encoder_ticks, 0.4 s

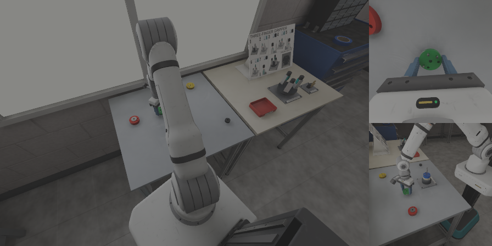R joints 21 47 101 0 32 -41, 569 -196 31, -1 0 -100, 35 -94 0, 57. Torso joints 532. Camera -19 103 755, 46 -38 -80, -64 -77 0
2287,2581,3199,2043,2414,1578,57,532

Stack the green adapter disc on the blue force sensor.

2309,2438,3274,2047,2484,1252,45,532
